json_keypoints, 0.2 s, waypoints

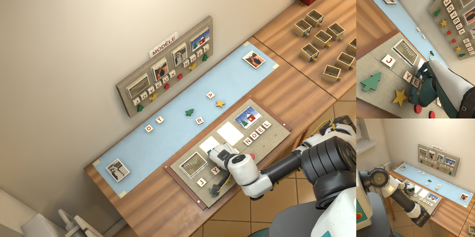R 196 -405 15, -16 -9 -98, 50 -87 0, 17, tips 17 24 107, 17 69 108, 6 44 64, -10 42 58, -22 41 52. Base. Camera 342 76 1298, -2 -48 -88, -98 20 -8
{"arm": {"points": [214.7, -394.7, 132.7, 186.8, -388.9, 14.7, 205.4, -421.3, 14.6], "thumb": [16.9, 24.2, 106.5], "index": [17.1, 68.6, 107.9], "middle": [6.2, 44.4, 64.4], "ring": [-10.2, 42.3, 57.5], "little": [-21.7, 41.0, 52.4]}, "base": [0.0, 0.0, 0.000]}

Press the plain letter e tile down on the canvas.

{"arm": {"points": [212.1, -396.3, 136.1, 187.2, -389.0, 17.5, 205.3, -420.5, 17.4], "thumb": [17.0, 24.3, 107.2], "index": [16.9, 68.8, 107.9], "middle": [6.2, 43.4, 72.0], "ring": [-10.2, 40.4, 63.6], "little": [-20.6, 39.0, 55.5]}, "base": [-0.1, 0.0, 0.000]}
